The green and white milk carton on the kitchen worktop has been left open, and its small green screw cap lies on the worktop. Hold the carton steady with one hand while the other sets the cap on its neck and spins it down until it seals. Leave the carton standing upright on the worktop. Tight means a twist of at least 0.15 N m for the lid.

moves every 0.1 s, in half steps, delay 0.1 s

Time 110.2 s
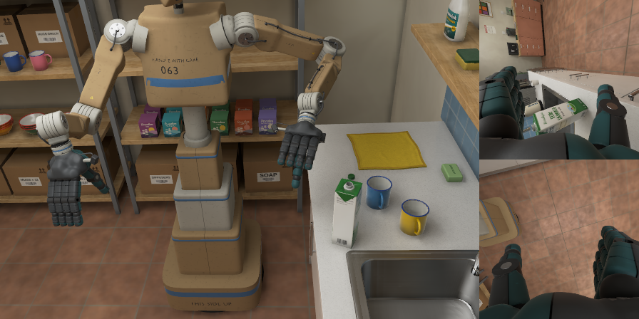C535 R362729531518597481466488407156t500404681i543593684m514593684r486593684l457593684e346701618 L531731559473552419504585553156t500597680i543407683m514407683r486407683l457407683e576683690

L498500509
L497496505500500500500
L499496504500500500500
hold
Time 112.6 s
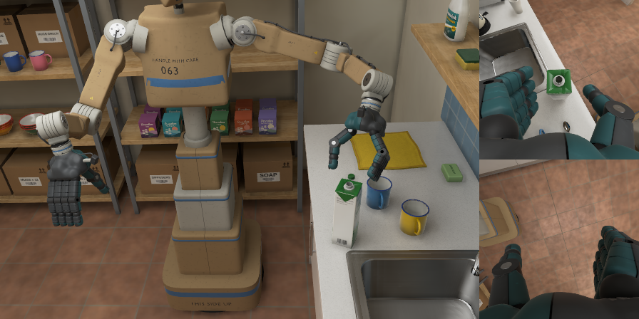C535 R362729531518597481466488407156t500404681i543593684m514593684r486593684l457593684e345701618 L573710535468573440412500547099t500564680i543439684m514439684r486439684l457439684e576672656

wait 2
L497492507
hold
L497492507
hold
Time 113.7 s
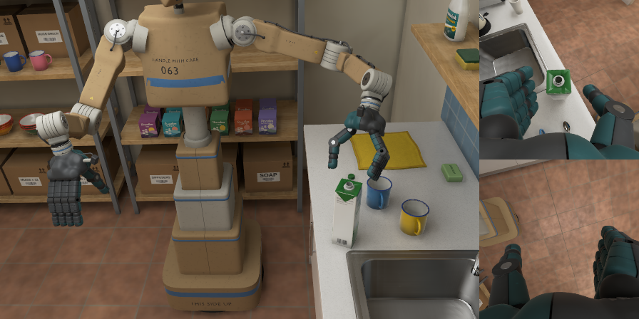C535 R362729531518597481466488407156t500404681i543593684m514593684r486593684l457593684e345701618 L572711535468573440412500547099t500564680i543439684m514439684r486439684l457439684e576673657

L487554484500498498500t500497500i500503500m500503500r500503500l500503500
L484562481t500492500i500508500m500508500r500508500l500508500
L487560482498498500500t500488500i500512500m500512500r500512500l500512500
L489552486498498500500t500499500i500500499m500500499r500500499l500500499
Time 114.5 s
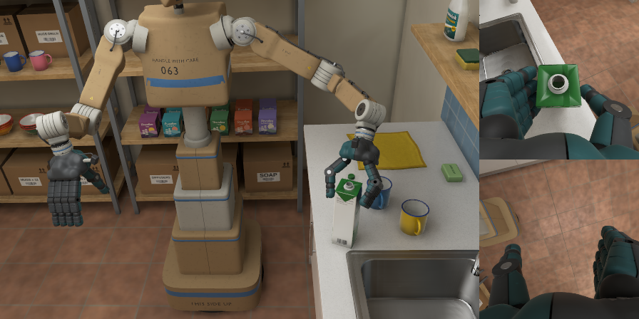C535 R362729531518597481466488407156t500404681i543593684m514593684r486593684l457593684e345701618 L569733528469573439411500546082t500555680i543447683m514447683r486447683l457447683e568689650

Lt500492499i500503500m500503500r500503500l500503500
Lt500498500
Lt500496500i500502500m500502500r500502500l500502500
Lt500490499i500506500m500506500r500506500l500506500
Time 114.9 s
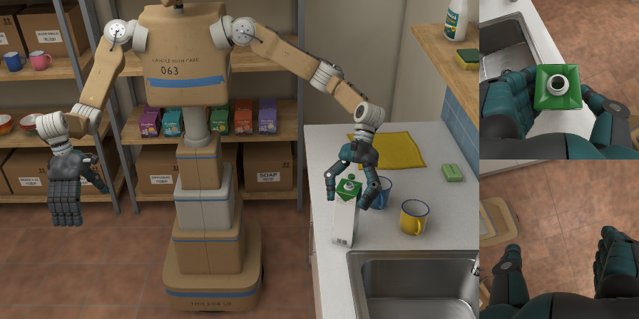C535 R362729531518597481466488407156t500404681i543593684m514593684r486593684l457593684e345701618 L568734528469573439411500546073t500551680i543451683m514451683r486451683l457451683e567689649

Lt500495500i500505500m500505500r500505500l500505500
Lt500495500i500505500m500505500r500505500l500505500
Lt500501500i500505500m500499500r500499500l500505500
Li500505500m500499500r500499500l500505500
Li500505500l500505500
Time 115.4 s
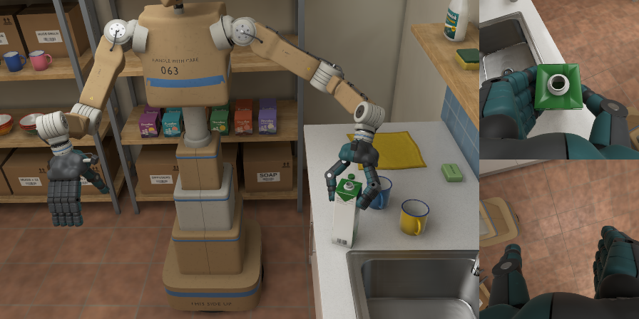C535 R362729531518597481466488407156t500404681i543593684m514593684r486593684l457593684e345701618 L569734528469573439411500546065t500547680i543456684m514456684r486456684l457456684e567689649

hold
hold
Li500505500l500505500
hold
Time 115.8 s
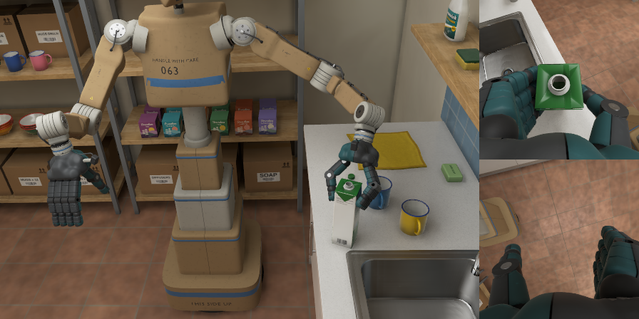C535 R362729531518597481466488407156t500404681i543593684m514593684r486593684l457593684e345701618 L569734528469573439411500546065t500548680i543456684m514456684r486456684l457456684e567689649

Li500501500m500501500r500501500l500501500
Lt500491499i500504499m500504499r500504499l500504499
Lt500482497i500508499m500508499r500508499l500508499
Lt500477495i500510498m500510498r500510498l500510498
Lt500479496
Lt500479495i500510498m500511498r500511498l500510498
Lt500479496
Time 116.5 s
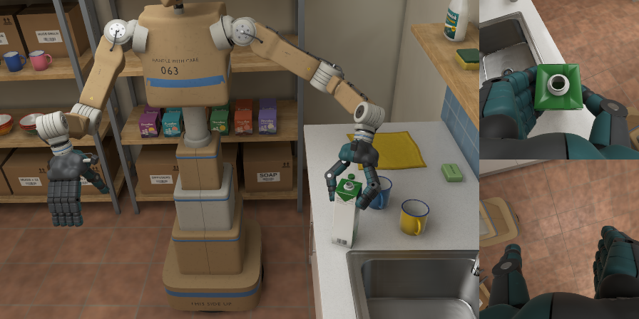C535 R362729531518597481466488407156t500404681i543593684m514593684r486593684l457593684e345701618 L569734528469573439411500546061t500545680i543457683m514457683r486457683l457457683e567689649

hold
Rt500502500i500498500m500498500r500498500l500498500 L497492505
Rt500508500i500492500m500492500r500492500l500492500 L493486505
Rt500511500i500488500m500488500r500488500l500488500 L487476505
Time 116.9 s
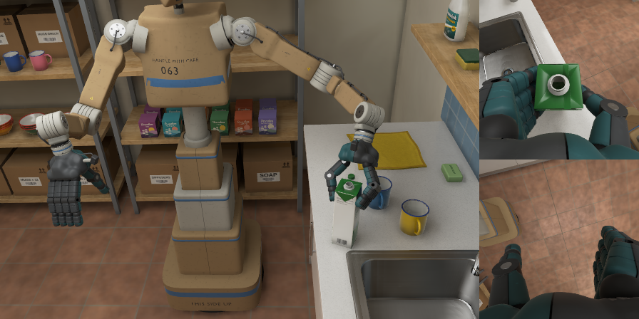C535 R362729531518597481466488407156t500405681i543592684m514592684r486592684l457592684e345701618 L569734528469573439411500546061t500545680i543457683m514457683r486457683l457458683e567689649

Rt500510500i500489500m500489500r500489500l500489500 L472462501498502500500
Rt500510499i500489500m500489500r500489500l500489500 L457452500498504500500
Rt500509499i500489500m500489500r500489500l500489500 L433454500500504500500
Rt500509499i500490499m500490499r500490499l500490499 L416466497500504500500
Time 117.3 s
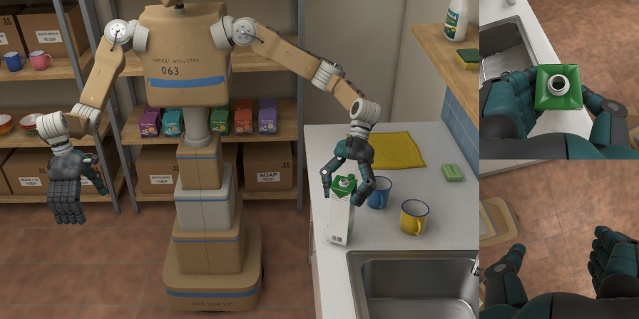C535 R362729531518597481466488407136t500416681i543578684m514578684r486578684l457578684e345701618 L563729527468573440412500547061t500545680i543457683m514457683r486457683l457458683e568688650

Rt500510499i500490499m500490499r500490499l500490499 L402484496498506502500
Rt500511500i500490500m500490500r500490500l500490500 L398498497498506502500
Rt500511500i500495500m500495500r500495500l500495500 L396508497500506500500
R501498504t500501500i500499500m500499500r500499500l500499500 L398512497500506500500
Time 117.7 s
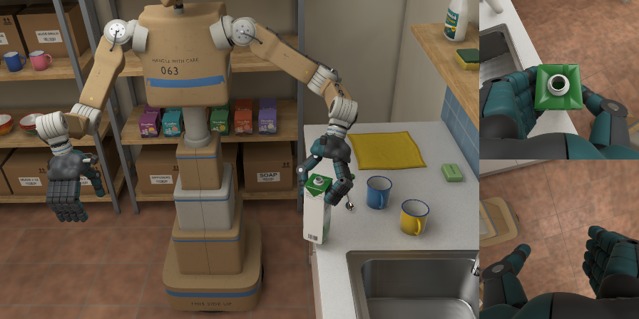C535 R362729531518597481466488407112t500427681i543566683m514566683r486566683l457566683e345701618 L543727526466573441413500550061t500545680i543457683m514457683r486457683l457458683e564694648

R509502502497502496500t500508500i500496500m500496500r500496500l500496500 L398516497498506502500
R523510502494502491500t500503500i500498500m500498500r500498500l500498500 L398518497498506502500
R545522500491504483500t500506500i500497500m500497500r500497500l500497500 L398518497
R564532496488506478500t500514500i500493500m500493500r500493500l500493500 L398520497500504500500
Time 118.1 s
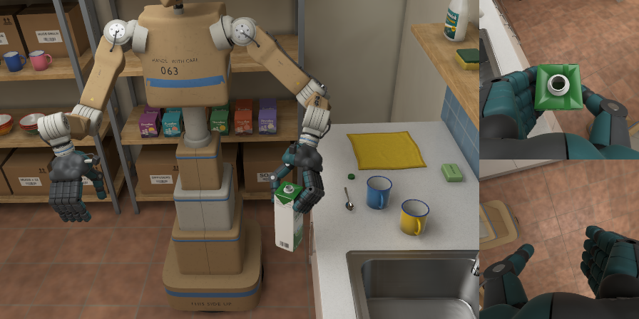C535 R365731531520596479465487407102t500434681i543562683m514562683r486562683l457562683e346703619 L520733524464573442415500553061t500545680i543457683m514457683r486457683l457458683e553706643

R580538493485506474500t500502500i500499500m500499500r500499500l500499500 L397520495500506500500
R590544491484506470500t500498500i500502500m500502500r500502500l500502500 L399522494
R592546491484506468500i500503500m500503500r500503500l500503500 L399520494498504502500
R592546493484508468500 L398522497498504502500
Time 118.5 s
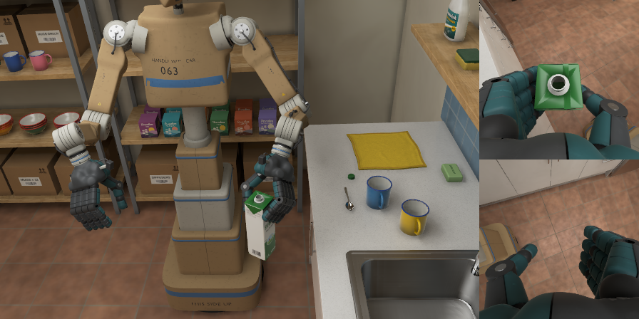C535 R382739528536588468458485411094t500439681i543559684m514559684r486559684l457559684e352713626 L498739522463573443417500555061t500545680i543457683m514457683r486457683l457458683e535718638

R592546493484508466500 L398520497500504500500
R592546493484506466500 L400520496500506500500
R592548493484504466500 L404520496
R594546493484504466500 L409518494498504500500
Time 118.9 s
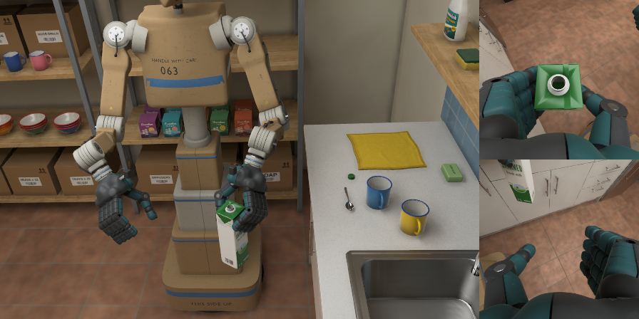C535 R403750525554572457450487415098t500436681i543561684m514561684r486561684l457561684e362722634 L476746521460573445419500558061t500545680i543457683m514457683r486457683l457458683e515725635

R595546495486506466500 L424512496
R597546494486506466500 L441510499500502500500
R597548494486504468500 L460504501
R595546495486502468500t500502500i500497500m500497500r500497500l500497500 L472498503
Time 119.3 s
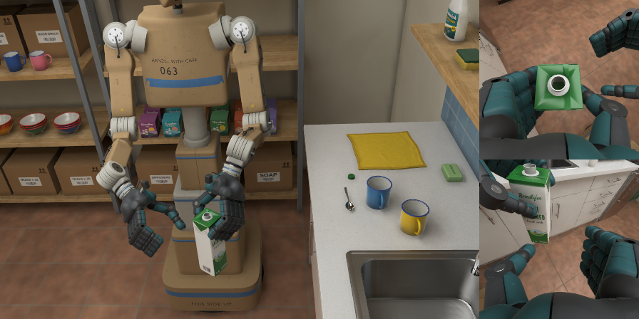C535 R424760522568552448444491418099t500436681i543561684m514561684r486561684l457561684e374727640 L459751519459573445420500560061t500545680i543457683m514457683r486457683l457458683e500727634

R586540494488502470500t500507500i500492500m500492500r500492500l500492500 L486494503
R575534496491504473500t500511500i500488500m500488500r500488500l500488500
R561528499492502479500t500511500i500489500m500489500r500489500l500489500
R547522501493502483500t500499500i500495500m500495500r500495500l500495500
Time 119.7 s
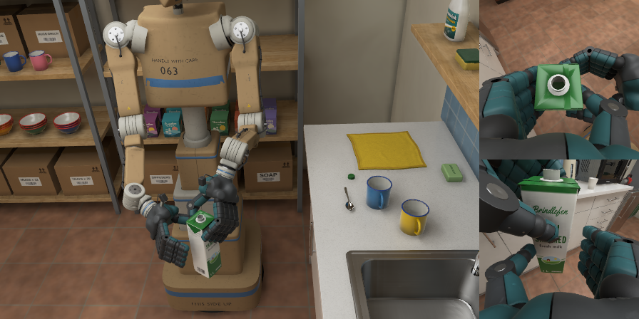C535 R444770520576530443441497419087t500441681i543554684m514554684r486554684l457554684e382724636 L455752519459573445420500560061t500545680i543457683m514457683r486457683l457458683e496727634

R531510504496502489500t500502500i500499500m500499500r500499500l500499500
R515504505497502494500t500509499i500496500m500496500r500496500l500496500
R505496505t500504500i500499500m500499500r500499500l500499500
R499492508500500500500t500500499
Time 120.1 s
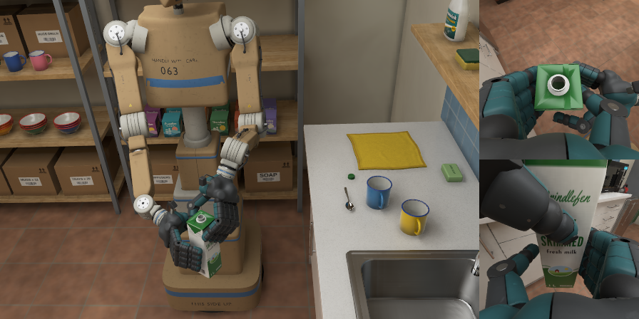C535 R452774518578521441440500420077t500446681i543548684m514548684r486548684l457548684e386716628 L455752519459573445420500560061t500545680i543457683m514457683r486457683l457458683e496727634

Rt500501500
Rt500503500m500497500r500497500l500497500
Rt500509500m500491500r500491500l500491500
Rt500512500m500488500r500488500l500488500
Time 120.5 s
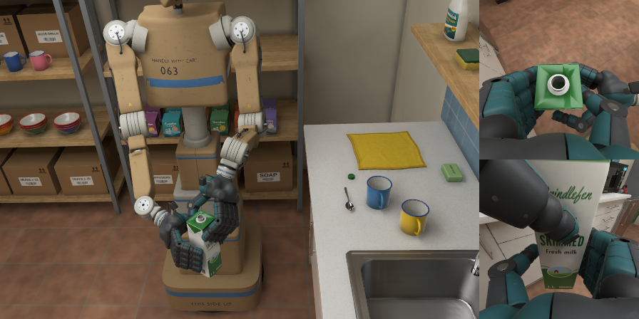C535 R452775518578520441439500420073t500448680i543547684m514547684r486547684l457547684e386715626 L455752519459573446420500560061t500545680i543457683m514457683r486457683l457458683e496727634

Rt500501500i500499500m500499500r500499500l500499500
Rt500506499i500499499m500499499r500499499l500499499
Rt500514497i500495499m500495499r500495499l500495499
Rt500520495i500491498m500491498r500492498l500492498
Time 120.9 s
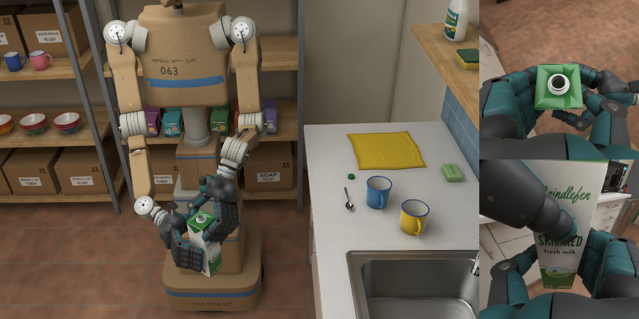C535 R452775518578521441439500421066t500453681i543545684m514545684r486545684l457545684e386715626 L455752519459573446420500560061t500545680i543458683m514457683r486457683l457458683e496727634

Rt500518496r500491499
Rt500520495i500487498m500487498r500488498l500488498
Rt500520496
hold
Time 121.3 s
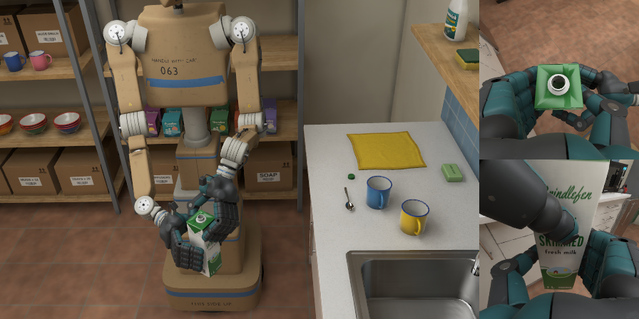C535 R452775518578521440439500421063t500456680i543544683m514544683r486544683l457544683e387715626 L455752519459573446420500560061t500545680i543458683m514458683r486458683l457458683e496727634

L496496503t500484497i500508499m500508499r500508499l500508499
Lt500495500i500503500m500503500r500503500l500503500
Lt500501500i500499500m500499500r500499500l500499500
Lt500501500i500499500m500499500r500499500l500499500
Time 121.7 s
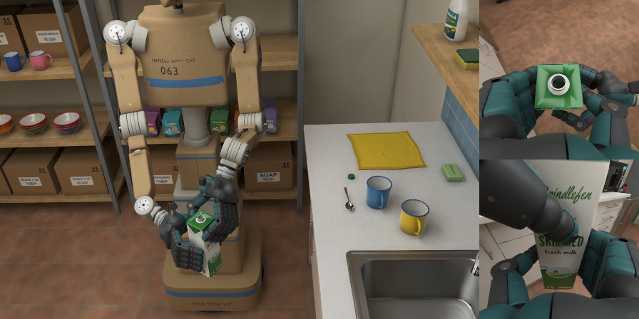C535 R452775518578521440439500421063t500456680i543544683m514544683r486544683l457544683e387715626 L455752519459573446420500560062t500546680i543457683m514457683r486457683l457457683e496727634

R498486511 Lt500501500i500498500m500498500r500498500l500498500
Lt500502500i500497500m500497500r500497500l500497500
Lt500505500i500494500m500494500r500494500l500494500
Lt500508500i500494500m500493500r500494500l500494500
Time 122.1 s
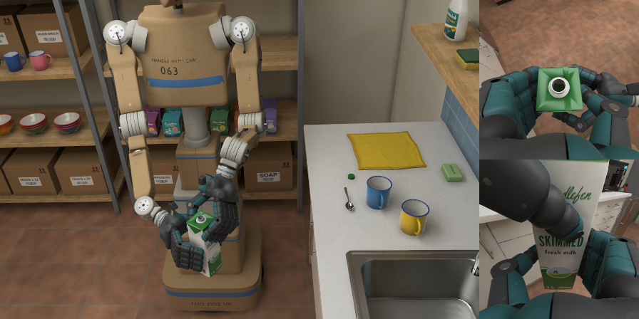C535 R452776518578521441439500420063t500455680i543544683m514544683r486544683l457544683e386715626 L455751519459573445420500560067t500548680i543455683m514455683r486455683l457455683e496727634

L499500504m500495500r500495500
Lt500504500
Li500499500l500499500
hold
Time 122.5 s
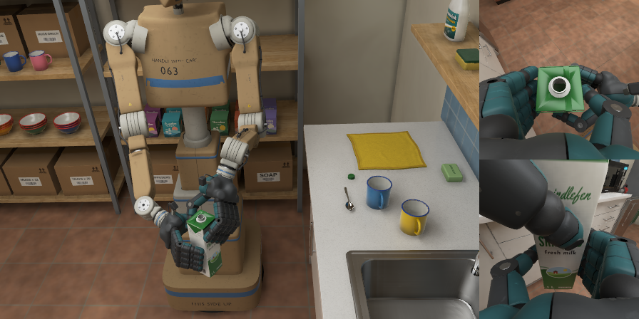C535 R452775518578521441440500420063t500455680i543544683m514544683r486544683l457544683e386715626 L455752519459573445420500560079t500554680i543450683m514450683r486450683l457450683e496727634

hold
L507498515502500498500t500494500i500506500m500506500r500506500l500506500
L519498527t500489500i500511500m500511500r500511500l500511500
L537498544504500497500t500488500i500512500m500512500r500512500l500512500
